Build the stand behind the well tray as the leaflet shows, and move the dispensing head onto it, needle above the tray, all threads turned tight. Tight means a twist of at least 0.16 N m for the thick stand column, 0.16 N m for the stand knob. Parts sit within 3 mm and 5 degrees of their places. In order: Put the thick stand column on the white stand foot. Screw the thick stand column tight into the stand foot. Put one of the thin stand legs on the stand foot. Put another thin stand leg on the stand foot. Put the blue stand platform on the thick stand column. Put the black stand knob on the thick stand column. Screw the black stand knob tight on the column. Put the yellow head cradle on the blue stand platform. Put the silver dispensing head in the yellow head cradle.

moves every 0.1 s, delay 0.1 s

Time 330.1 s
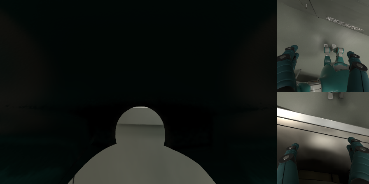C487 R570466345500600501400500501126t500425646i512574647m488574647e609437287 L458466309500600501600500499126t500575645i512426647m488426647e393438284 E501487

hold
R500498500 L500498500
R500495499e500499501 L500495499e501501504
R500490499e500496502 L500490499e501499507
R500485499e500491502 L500486500e502494507
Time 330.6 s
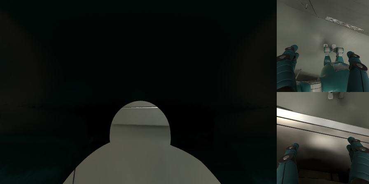C487 R570465345500600501400500501126t500425646i512574647m488574647e609438288 L458465309500600501600500499126t500575645i512426647m488426647e393439285 E501487

R500481500e499486501 L500482500e502489505
R500478500e498483500 L500478500501500500500e503486504
R500475500501500500500e496481501 L500474500e504484503
R500474500e495482501 L500474500e505483502
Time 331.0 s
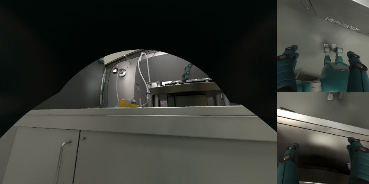C487 R570464344499600501400499501126t500425646i512574647m488574647e608440288 L458464308501600502600499499126t500575645i512426647m488426647e395442287 E501487

R500478500e496483501 L500479499e503483500
R500481500e497483500 L500481500e501482498
R500482500e498483500 L500482500e501481497
R500480500e497482500 L500481500e501480497
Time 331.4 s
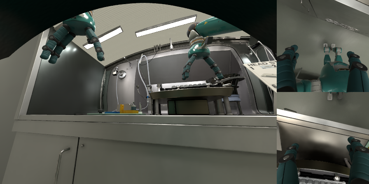C487 R570462344499600502400499501126t500425646i512574647m488574647e606440288 L458463308500600502600500499126t500575645i512426647m488426647e396442286 E501487

R500480500e497480499 L500480500e501480497
R500479500e497479498 L500479500e501479496
R500480500e497479498 L500479500e501479497
R500480499e498480498 L500480499e501480497
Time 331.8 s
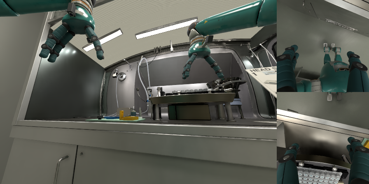C487 R570462343499600502400499501126t500425646i512574647m488574647e605440286 L458462307500600502600500499126t500575645i512426647m488426647e396441284 E501487

R500480499e498480498 L500481499e500480497
R500478500e497479498 L500479500e501479496
R500478500e497478498 L500478500501500500500e501479496
R500478499e497478497 L500478500e501478496
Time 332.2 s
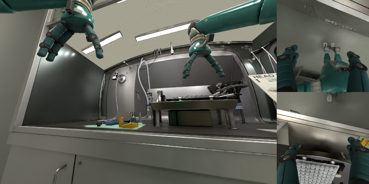C487 R570462342499600502400499501126t500425646i512574647m488574647e604440284 L458462306500600502600500499126t500575645i512426647m488426647e397441281 E501487

R500477499501500500500e497477497 L500478499e501477495
R500478499e497479497 L500479499e501478496
R500479499e497479497 L500480499e501480496
R500479500e496478496 L500479500e501479496
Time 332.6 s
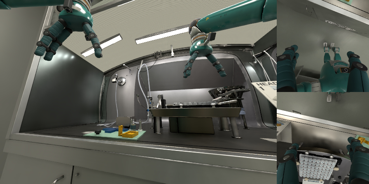C487 R570462340499600503400499501126t500425646i512574647m488574647e602440281 L458463304500600502600500499126t500575645i512426647m488426647e397442278 E501487

R500478500e495475495 L500477499501500500500e501477494
R500477499e494474494 L500477499e501477493
R500477499e492473493 L500477499e502477492
R500478500e490474492 L499478500e503477491
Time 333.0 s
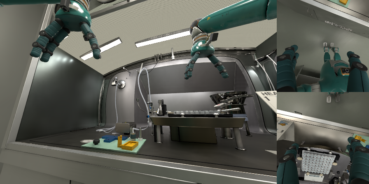C487 R570465338499600503400499501126t500425646i512574647m488574647e599442277 L458466302500600503600500499126t500575645i512426647m488426647e398445274 E501487

R500482501e488478493 L500482501e503480492
R500487502e488483495 L500487502499500500500e504485493
R500491502e487486495 L500490502e504488493
R500497503499500500500e486490496 L500495502499500500500e503490491
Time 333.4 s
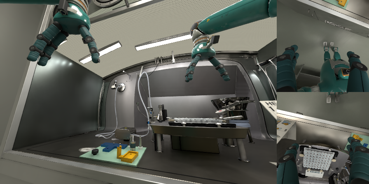C487 R570468338499600502400499501126t500425646i512574647m488574647e596444275 L458469302500600502600500499126t500575645i512426647m488426647e399448270 E501487

R500502503e491497499 L500501503499500500500
R500508503499500499500
L500501502
hold
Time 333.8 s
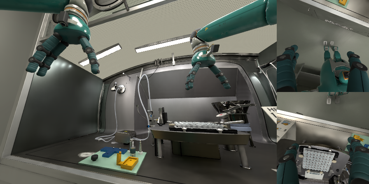C487 R570475339500600500400500501126t500425646i512574647m488574647e592448274 L458474303500600500600500499126t500575645i512426647m488426647e400451268 E501487

hold
E500567
hold
hold
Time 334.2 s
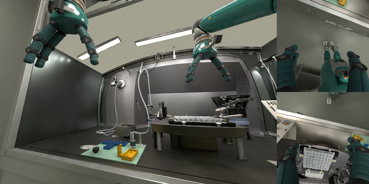C497 R571470337500600501400500501126t500425646i512574647m488574647e592444272 L458470301500600501600500498126t500575645i512426647m488426647e400447267 E501496

hold
hold
hold
hold
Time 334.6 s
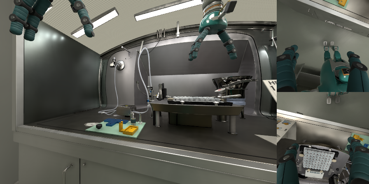C501 R571469336500600501400500501126t500425646i512574647m488574647e592442271 L458469300500600501600500498126t500575645i512426647m488426647e400445266 E501500

B503498505
B508495514
B514490526
B520486537
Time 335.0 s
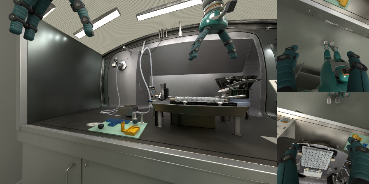C501 R571468336500600501400500501126t500425646i512574647m488574647e592442271 L458469300500600501600500498126t500575645i512426647m488426647e401445266 E501500

B526483547
B531480556
R500499501 B535477563
B539475569
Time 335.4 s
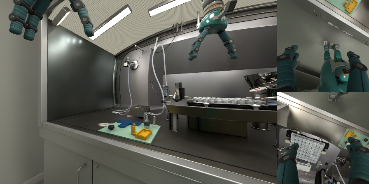C501 R571468336500600501400500501126t500425646i512574647m488574647e592442271 L458469300500600501600500498126t500575645i512426647m488426647e400445266 E501500

B542474574
B543473578
B544473579
B544473579
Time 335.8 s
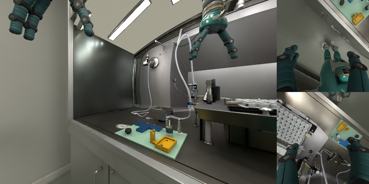C501 R571469336500600501400500501126t500425646i512574647m488574647e592442271 L458468300500600501600500498126t500575645i512426647m488426647e400445266 E501500

R499499500500500500500 B544473577
B542474574
B538476569
B534478563
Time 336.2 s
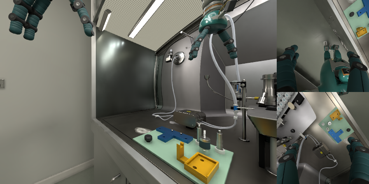C501 R571469336500600500400500501126t500425646i512574647m488574647e591442270 L458468300500600501600500498126t500575645i512426647m488426647e400445265 E501500

B530480555
B525483546
B520487536
B513491524
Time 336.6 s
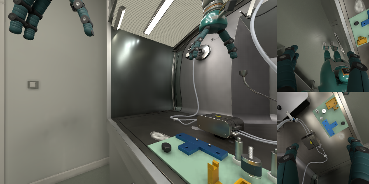C501 R571469336500600501400500501126t500425646i512574647m488574647e591442270 L458468300500600501600500498126t500575645i512426647m488426647e400445265 E501500

B507495514
hold
hold
hold
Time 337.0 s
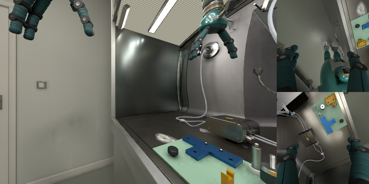C501 R571468336500600501400500501126t500425646i512574647m488574647e592442271 L458468300500600501600500498126t500575645i512426647m488426647e400445266 E501500

hold
hold
hold
hold
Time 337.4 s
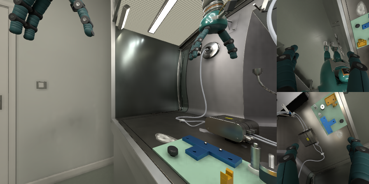C501 R571468336500600501400500501126t500425646i512574647m488574647e592442271 L458468300500600501600500498126t500575645i512426647m488426647e400445266 E501500

E499501
R500500500 L500500500 E485504
E457512
E422520
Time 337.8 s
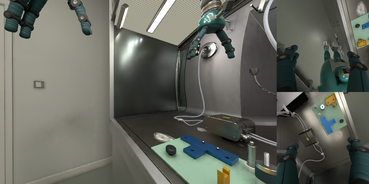C502 R564468339500600501400500495126t500425646i512574647m488574647e589442276 L454468297500600501600500504126t500575645i512426647m488426647e398445260 E498501

E393528
R500500500 E376532
E376532
E393528
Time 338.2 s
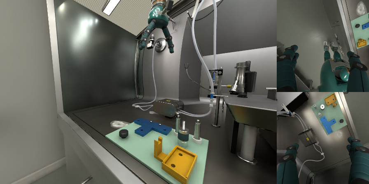C509 R505465354499600501414500450126t500425646i512574647m488574647e556439309 L427465265500600501587500550126t500575645i512426647m488426647e395442206 E470508

E425519
hold
hold
hold
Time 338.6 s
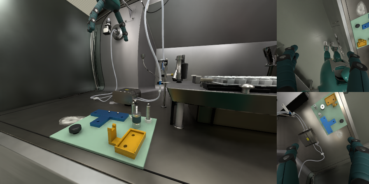C513 R473463350499600500429500429126t500425646i512574647m488574647e534437319 L419463244499600501571500570126t500575645i512426647m488426647e403440179 E455512

hold
hold
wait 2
R507513493500496500500t500508500i500492500m500492500e519501507
R514527485500493500500t500512500i500488500m500488500e539500511
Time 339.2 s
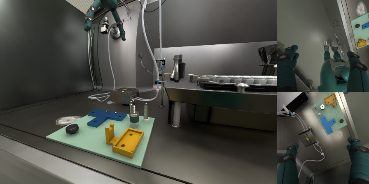C513 R473465348499600501431500427126t500427646i512572647m488572647e536437320 L419464244499600501571500571126t500575645i512426647m488426647e404440178 E455512

R522539478500490500500t500511500i500489500m500489500e548503513
R525546474499488500500t500508499i500490499m500490499e547510513
R527549472499486500500t500507500i500489500m500489500
R527551471499486500500t500506500i500489500m500489500
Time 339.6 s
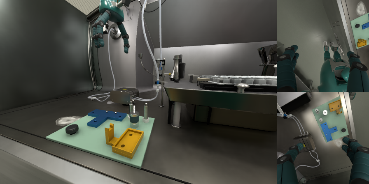C513 R483484338499600501445501417099t500440646i512556647m488556647e556441326 L419464244499600501571500571126t500575645i512426647m488426647e403440178 E455512

R527550470499486500500t500506500i500488500m500488500
R527549470499486499500t500507500i500489500m500489500
R524547474499486499500t500508500i500489500m500489500
R520542478499488500500t500508500i500488500m500488500
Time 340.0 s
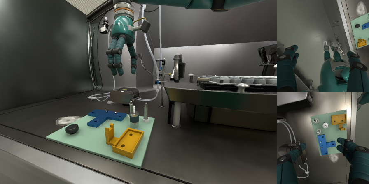C513 R494505326500600501463501407077t500448646i512543647m488543647e569448328 L419463244499600501571500571126t500575645i512426647m488426647e403440178 E455512

R514535485499492500500t500509500i500488500m500488500
R508529491t500509500i500490500m500490500
R503526496t500509500i500495500m500495500
R501524499t500511500i500496500m500496500
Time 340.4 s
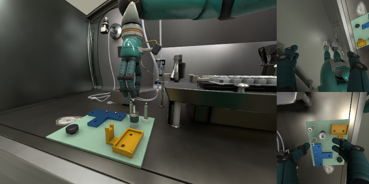C513 R498519321500600500470500405054t500459646i512531647m488531647e572452329 L419463244499600501571500571126t500575645i512426647m488426647e403440178 E455512

R501515500t500504500i500499500m500499500
R500505500t500506499i500493499m500493499
Rt500503500i500499500m500499500
Rt500507499i500496499m500496499
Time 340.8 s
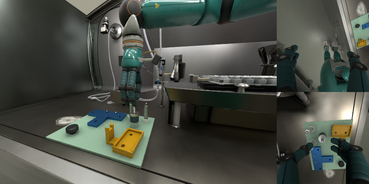C513 R498523321500600500470500405043t500467645i512527647m488527647e572454330 L419463244499600501571500571126t500575645i512426647m488426647e403440178 E455512

R500500500t500503500i500502500m500502500
Rt500502500
hold
hold
R500511501500499500500
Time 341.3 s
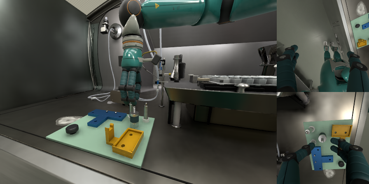C513 R498523321500600500470500405041t500470645i512528646m488528646e572454330 L419463244499600501571500571126t500575645i512426647m488426647e403440178 E455512

R501522502
R501527502500499500500
R500526501500499500500
R500521500
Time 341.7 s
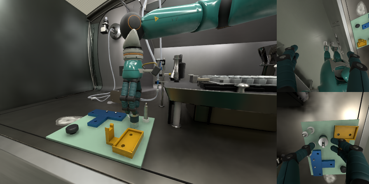C513 R498532322500600500471500404041t500470645i512528646m488528646e571457331 L419463244499600501571500571126t500575645i512426647m488426647e403440178 E455512

R500514500
R500507500
hold
hold
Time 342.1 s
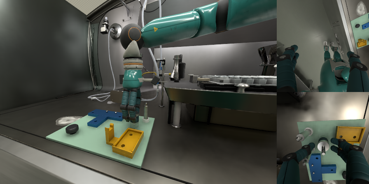C513 R498537322500600500471500404041t500470645i512528646m488528646e570459331 L419463244499600501571500571126t500575645i512426647m488426647e404440178 E455512

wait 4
R500501500t500508500i500492500m500492500
Rt500512500i500488500m500488500
R500502500t500512500i500488500m500488500
Rt500503499i500498499m500498499
Rt500511495i500492497m500493497
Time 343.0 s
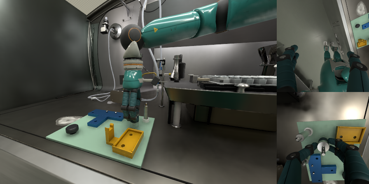C513 R498538322500600500471500404023t500479646i512520647m488519647e570460331 L419463244499600501571500571126t500575645i512426647m488426647e403440178 E455512

R500499500t500522490i500484493m500485494
R500485500t500528486i500478491m500480492
R500469500t500526487
R500458500t500526487i500477491m500479492
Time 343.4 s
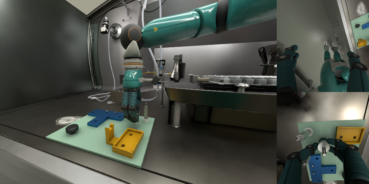C513 R499534322500600500471500404020t500482644i512519646m488518646e571457331 L419463244499600501571500571126t500575645i512426647m488426647e404440178 E455512

R500454500
R499452500e503481494
R500453500m500479491e502483494
R504455500e505486494
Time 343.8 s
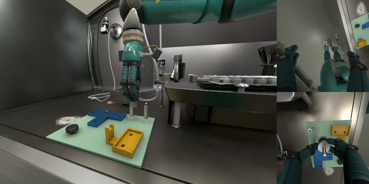C513 R498514322500600500471500404020t500482644i512519646m488518646e573450328 L419463244499600501571500571126t500575645i512426647m488426647e403440179 E455512

R509456500500498500500e509487493
R519466500500487500500e517490492
R527475500500475500500
R536483500499468499500 L500501500
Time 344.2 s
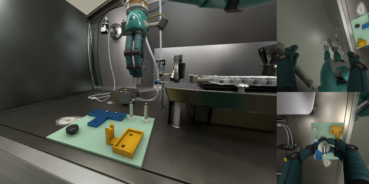C513 R505498322500600500484500401020t500482644i512519646m488518646e581446325 L419463244499600501571500571126t500575645i512426647m488426647e403441179 E455512

R542484500499466500500
R545488501499465500500
R545489504500465500500
R545489508500465500500
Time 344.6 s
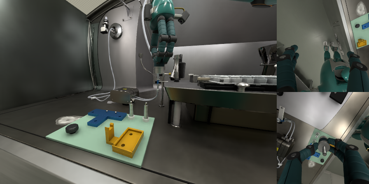C513 R523492322499600500534500406020t500482644i512519646m488518646e598448318 L419463244499600501571500571126t500575645i512426647m488426647e403440179 E455512

R545490513500465499500
R542492516499465499500
R537494517499465500500
R534495519500465500500
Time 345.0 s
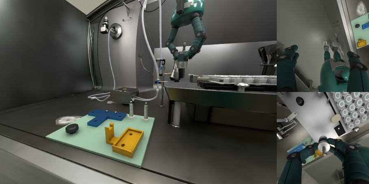C513 R541488328500600500577500436020t500482644i512519646m488518646e612451308 L419463244499600501571500571126t500575645i512426647m488426647e403440179 E455512

R534496521500465500500
R534497523500465500500
R535497525500465500500
R535498528500465500500
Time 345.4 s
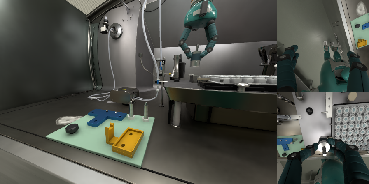C513 R556487338500600500598500482020t500482644i512519646m488518646e618452302 L419463244499600501571500571126t500575645i512426647m488426647e403440179 E455512

R534498529500464500500e506505495
R535498529501464500500e504505498
R535498529501465500500
R535499529500465500500
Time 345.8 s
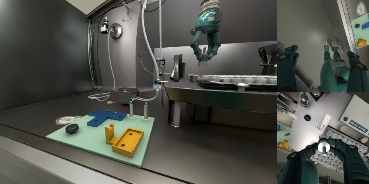C513 R572486351500600500594501534020t500482644i512519646m488518646e621454300 L419463244499600501571500571126t500575645i512426647m488426647e404440178 E455512

R534499530500465500500
R534498530501465500500
R535498530501464500500
R535498529501464500500
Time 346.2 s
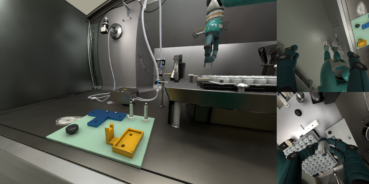C513 R585486362499600500570501571020t500482644i512519646m488518646e620454301 L419464244499600501571500571126t500575645i512426647m488426647e403440178 E455512

R534498529501465499500
R530499526500466499500
R525500522500470500500
R519503517501479500500
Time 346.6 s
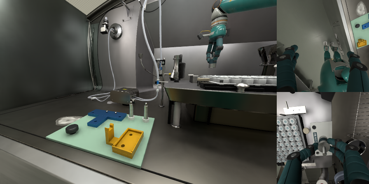C513 R601486376500600499520501598020t500482644i512519646m488518646e614452307 L419463244499600501571500571126t500575645i512426647m488426647e403440178 E455512

R513506512501488499500
R507511506501494499500
R503514502
R500509500500500500500
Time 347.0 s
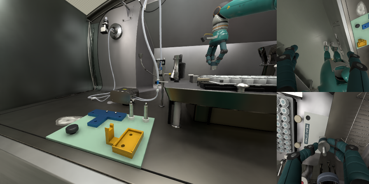C513 R606489380500600500504500600020t500482644i512519646m488518646e612453309 L419463244499600501571500571126t500575645i512426647m488426647e403440178 E455512

R500503500
hold
hold
hold
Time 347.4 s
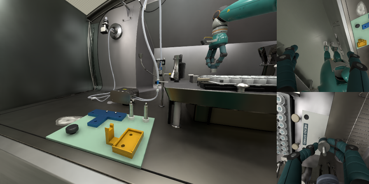C513 R606492380500600500504500600020t500482644i512519646m488518646e613453308 L419463244499600501571500571126t500575645i512426647m488426647e403440178 E455512

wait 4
R502503492503500501500
R503507485505500502500e523506478
R503508487t500525488i500477490m500478491
R501508495501500501500
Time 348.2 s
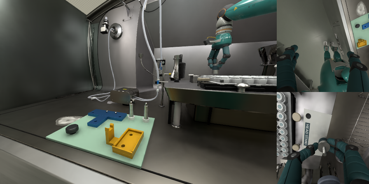C513 R607494376499600505504495600020t500482644i512519646m488518646e619455302 L419463244499600501571500571126t500575645i512426647m488426647e403440178 E455512

R500510499
R499509500
R500505500
hold
